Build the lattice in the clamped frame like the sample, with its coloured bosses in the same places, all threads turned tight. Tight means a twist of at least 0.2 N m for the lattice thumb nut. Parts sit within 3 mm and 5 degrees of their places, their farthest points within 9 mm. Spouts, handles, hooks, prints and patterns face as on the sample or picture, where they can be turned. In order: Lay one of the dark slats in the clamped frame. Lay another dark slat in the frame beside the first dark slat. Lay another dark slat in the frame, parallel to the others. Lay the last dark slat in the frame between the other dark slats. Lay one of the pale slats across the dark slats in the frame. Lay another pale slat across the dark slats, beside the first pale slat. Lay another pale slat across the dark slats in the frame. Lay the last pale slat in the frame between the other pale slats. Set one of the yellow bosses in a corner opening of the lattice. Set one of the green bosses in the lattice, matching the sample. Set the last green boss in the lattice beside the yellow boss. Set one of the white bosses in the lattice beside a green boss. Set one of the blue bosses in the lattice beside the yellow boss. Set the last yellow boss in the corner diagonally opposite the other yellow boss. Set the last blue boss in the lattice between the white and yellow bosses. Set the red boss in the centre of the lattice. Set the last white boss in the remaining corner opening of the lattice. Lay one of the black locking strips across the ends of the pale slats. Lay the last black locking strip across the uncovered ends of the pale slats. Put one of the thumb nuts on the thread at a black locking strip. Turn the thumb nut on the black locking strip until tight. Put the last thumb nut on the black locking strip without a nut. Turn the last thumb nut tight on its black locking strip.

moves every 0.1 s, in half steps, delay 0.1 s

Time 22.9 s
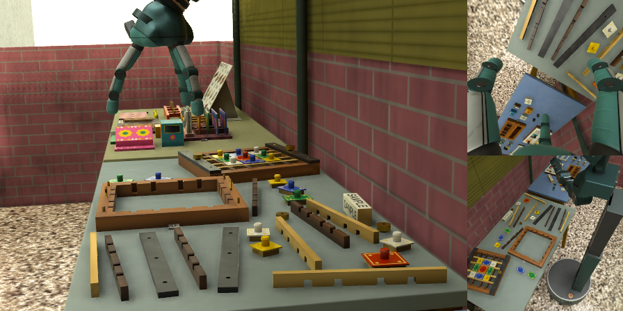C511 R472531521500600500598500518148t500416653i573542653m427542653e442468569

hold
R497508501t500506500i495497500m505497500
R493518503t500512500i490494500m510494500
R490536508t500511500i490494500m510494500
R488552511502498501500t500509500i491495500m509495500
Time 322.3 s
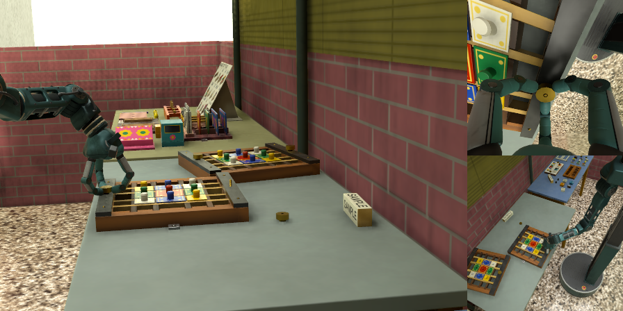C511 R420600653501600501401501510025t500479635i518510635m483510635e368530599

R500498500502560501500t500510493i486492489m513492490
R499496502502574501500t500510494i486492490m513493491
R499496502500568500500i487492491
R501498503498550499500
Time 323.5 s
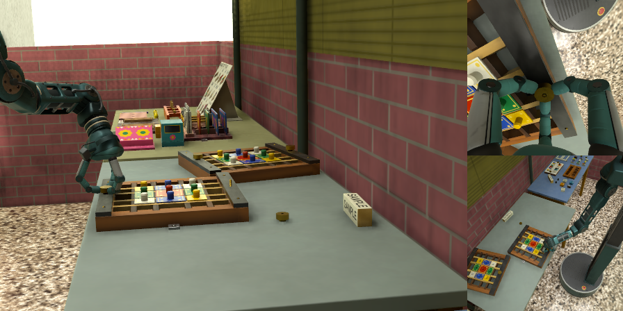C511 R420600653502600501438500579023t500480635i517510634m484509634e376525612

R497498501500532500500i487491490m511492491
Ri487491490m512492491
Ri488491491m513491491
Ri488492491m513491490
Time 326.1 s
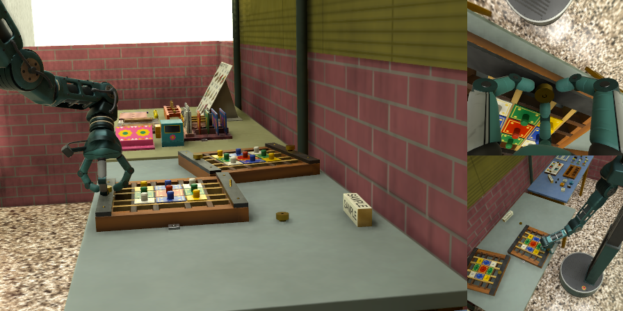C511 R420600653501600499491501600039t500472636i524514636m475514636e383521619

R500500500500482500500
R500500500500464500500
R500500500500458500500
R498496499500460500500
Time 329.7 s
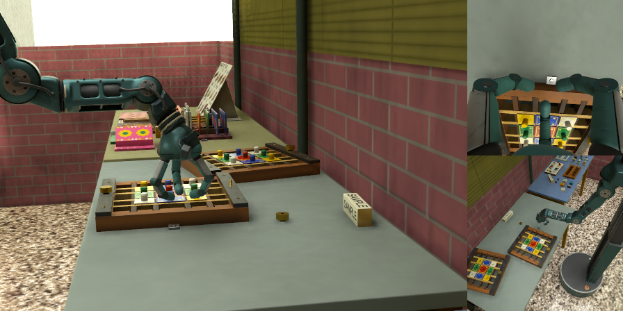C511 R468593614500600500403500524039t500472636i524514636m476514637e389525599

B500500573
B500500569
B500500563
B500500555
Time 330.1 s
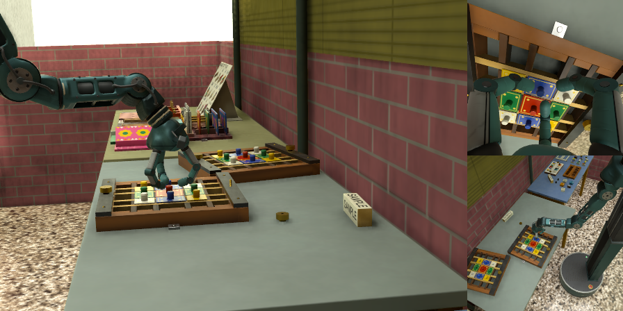C511 R459593641500600500400500503039t500472636i524514636m476514637e384525609

B500500545
B500500532
B500500517
R502500497 B503500504
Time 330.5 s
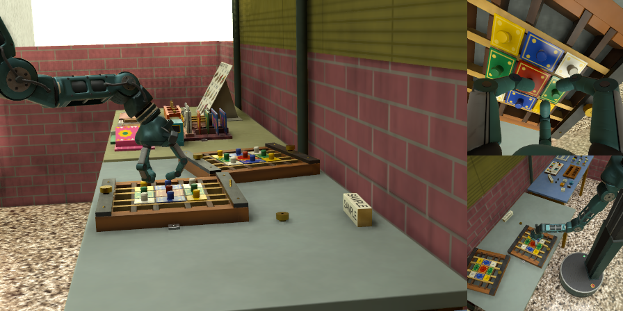C511 R452593653500600500400500492039t500472636i524514636m476514637e381525613

B513500495
B527500488
B540499482
B550499479
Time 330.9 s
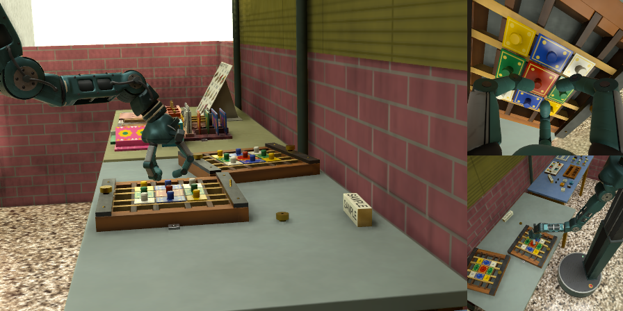C511 R461592655500600501400500496039t500472636i524514636m476514637e390525619

R507506504 B557499478
B559499477
B557499477
R498498496 B550499480
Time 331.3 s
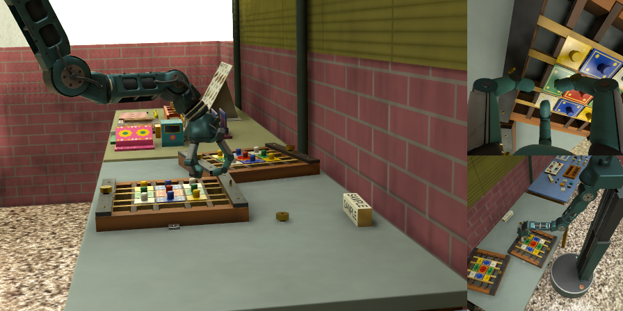C511 R487593663500600500400500502039t500472636i524514636m476514637e412525631

B540499484
B527499489
B513500495
R494494498 B504500493
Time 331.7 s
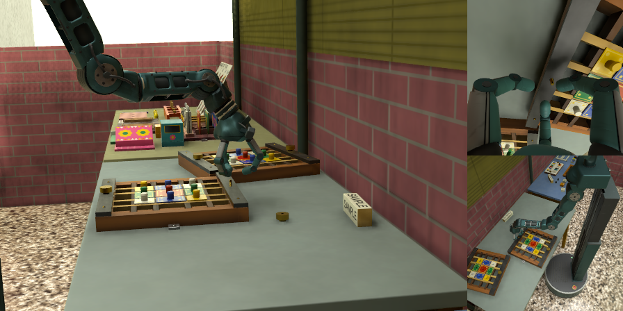C511 R501593666499600500400499506039t500472636i524514636m476514637e424525636

R492494497 B505500480
B511499462
R506502499 B516499447
B519499439
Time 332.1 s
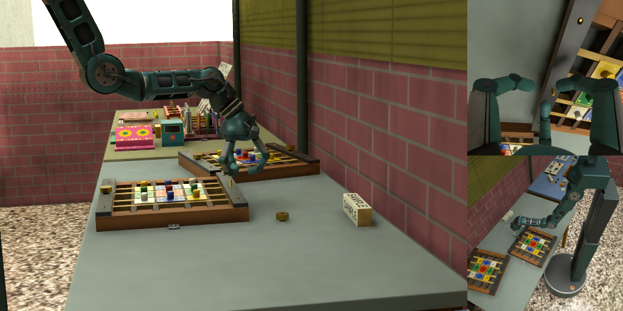C511 R507592654500600500401500516039t500472636i524514636m476514637e430525633

B521499435
B521499435
R495498497 B518499441
B514499452
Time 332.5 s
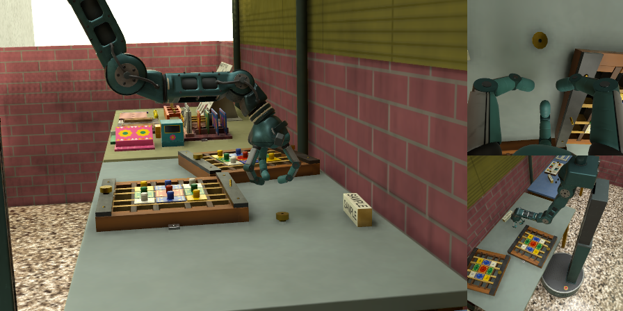C511 R523593633500600500406500535039t500472636i524514636m476514637e442525627

B510499467
B505499484
R499500504
hold
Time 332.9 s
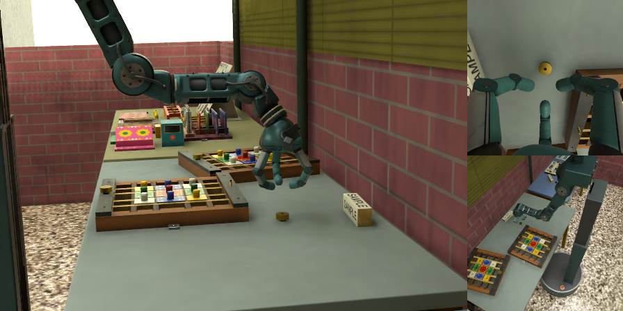C511 R526593625500600500409500541039t500472636i524514636m476514637e445525624

hold
hold
hold
R503518492 B500500500
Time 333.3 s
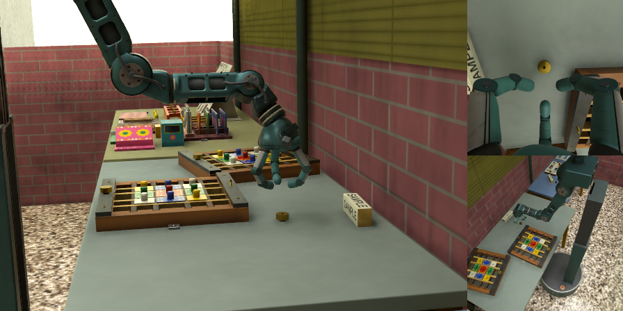C511 R526593625500600500409500541039t500472636i524514636m476514637e445525624

R503536485
R502542482
R501540484
R501540488
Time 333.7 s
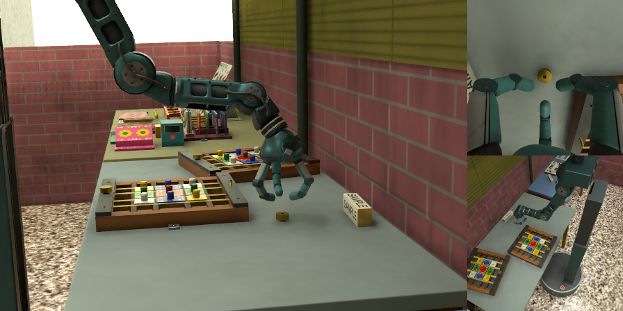C511 R526601622500600500409500541039t500472636i524514636m476514637e447524623

R501542496
R500538500
R502530501t500503501i498499501m503498500
R500522500t500501500i499499500m502499499
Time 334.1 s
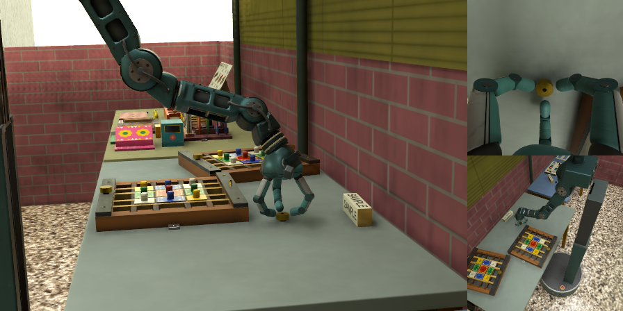C511 R526609621500600500409500541038t500473636i524514636m476514637e451522623

R500514500t500503499i496497498m505497498
Rt500499500i499500500m501500500
Rt500502499i496498498m503498498
Rt500501501i500500501m500500501
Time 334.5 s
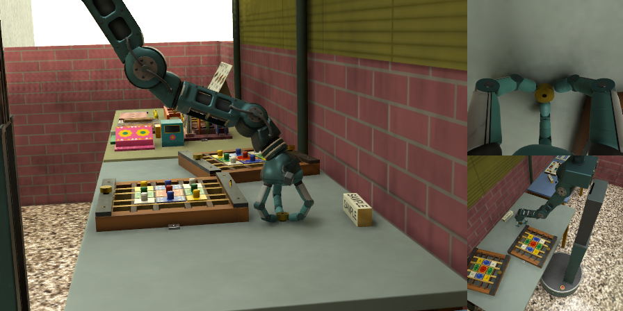C511 R526611621500600500409500541032t500475636i521512635m480512635e453521623

Rt500501500i498499500m502499500
Rt500503499i496498499m504497499
Rt500504501i497498501m503498501
Rt500509501i497498501m503498501
Rt500499500i499500500m501500500
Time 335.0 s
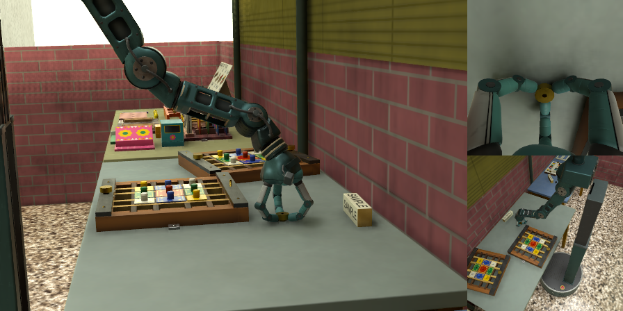C511 R526611621500600500409500541026t500479637i519511637m482510637e452521623

Rt500501498i496498497m504498497
Rt500502496i492496494m508495494
Ri493496495m507496495
Ri494497497
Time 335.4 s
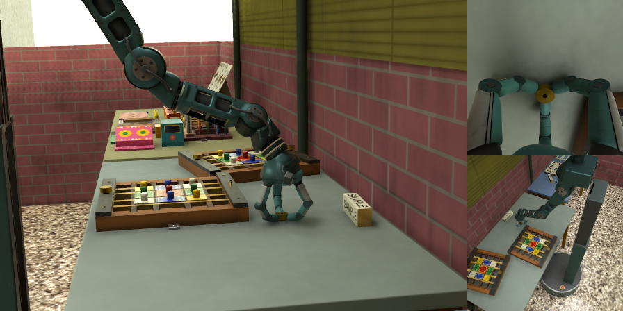C511 R526611621500600500409500541025t500479635i518510635m483510635e452521623

hold
hold
hold
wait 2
R503500499
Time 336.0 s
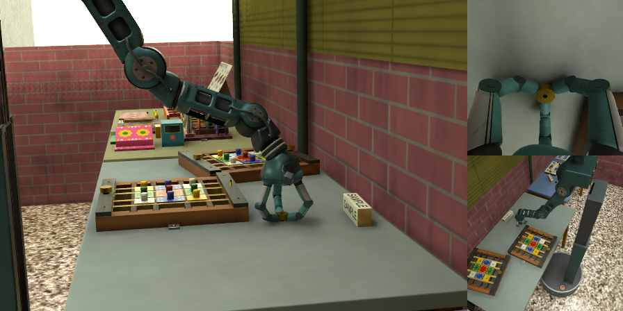C511 R526611621500600500409500541024t500479635i518510635m483510635e452521624

hold
R500498500
hold
R499498502
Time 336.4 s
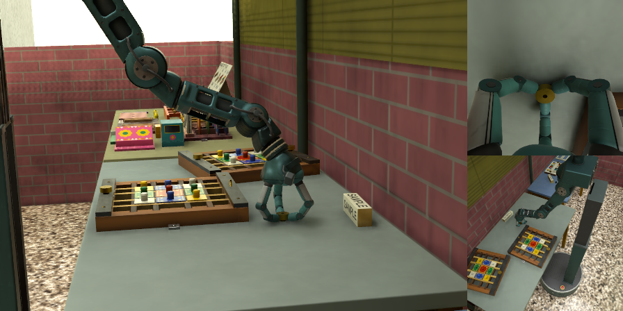C511 R526611621500600500409500541024t500479635i518510635m483510635e453521623

R498488503
R493474510500498500500
R481464526500494500500
R470460542500490500500i493497496m507497496
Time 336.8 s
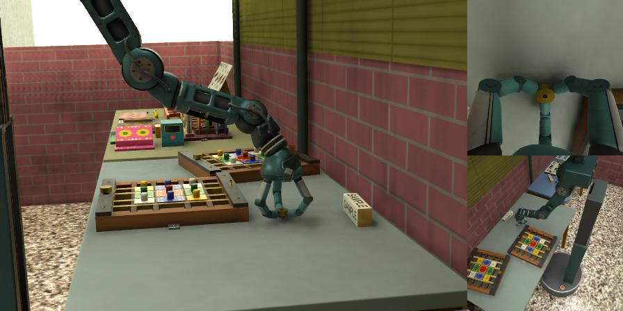C511 R525607623500600500408500540024t500479635i518510635m483510635e447524624

R457462561500484500500m508496495
R450466572500480500500i493497496m508496496
R444470580502478501500t500504498i494498496m508496495
R442472584502478501500i494498497m507497496
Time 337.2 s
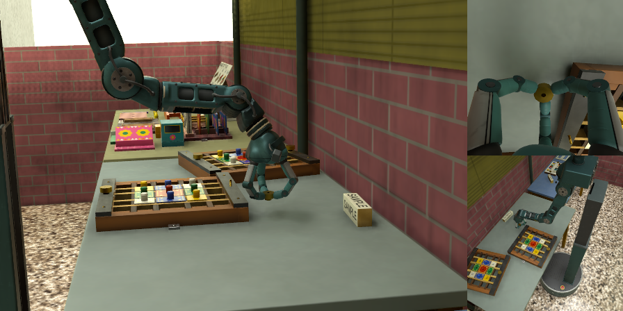C511 R515599636501600500404501528024t500477636i516509635m484509635e434528626

R443474582501478503500
R446476582501480503500
R451482573501482503500
R458488559501484503500
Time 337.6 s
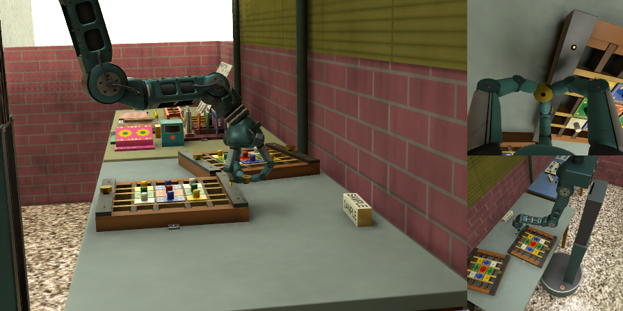C511 R503594654500600500401500512024t500477636i516509635m484509635e426530627

R471496543502488501500
R483504529500492500500
R491504513500496500500
hold
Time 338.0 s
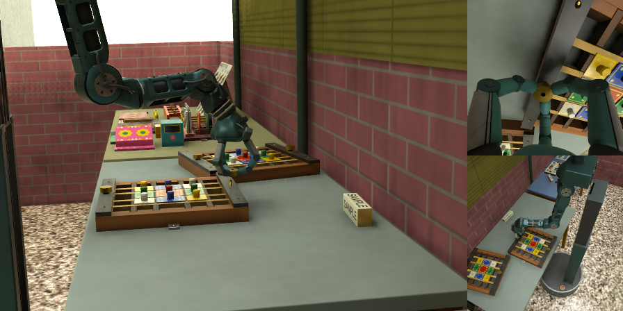C511 R497593663499600499400499504024t500477636i516509635m484509635e425530628

R500500500502500501500
hold
R500500500
R497504501
